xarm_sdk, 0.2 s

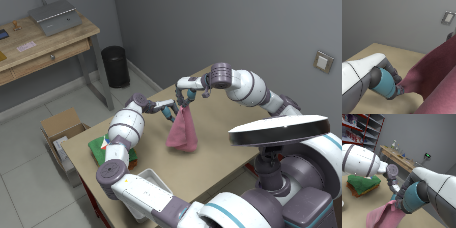R 664 -126 347, 19 15 -97, 94 25 22, 0, tips 20 47 153, 25 65 155, 5 62 154. L 740 -164 146, -60 -25 -76, -37 93 -1, 0, tips 22 -45 154, 30 -64 155, 6 -61 154. Base. Camera -141 536 1307, 57 -42 -70, -63 -77 -5
right.set_servo_cartesian([663.9, -125.7, 346.9, 167.1, -5.2, 105.9])
right.set_gripper_position(0)
right.move_thumb(19.7, 47.0, 153.3)
right.move_index(25.3, 65.1, 155.3)
right.move_middle(5.1, 61.6, 153.9)
left.set_servo_cartesian([739.8, -163.6, 146.0, -179.1, -40.9, -158.7])
left.set_gripper_position(0)
left.move_thumb(21.9, -45.4, 153.9)
left.move_index(29.7, -63.8, 155.3)
left.move_middle(6.1, -61.2, 154.2)
base.move(0.0, 0.0, 0.0)

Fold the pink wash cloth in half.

right.set_servo_cartesian([662.5, -133.7, 340.9, 167.8, -5.0, 105.9])
right.move_thumb(24.1, 75.4, 141.8)
right.move_index(28.9, 43.3, 146.3)
right.move_middle(6.3, 54.0, 149.8)
left.set_servo_cartesian([757.2, -167.7, 154.1, -178.8, -36.4, -159.9])
left.move_thumb(23.7, -66.8, 146.3)
left.move_index(29.1, -48.8, 149.6)
left.move_middle(6.4, -56.0, 151.9)
base.move(0.0, 0.1, 0.0)
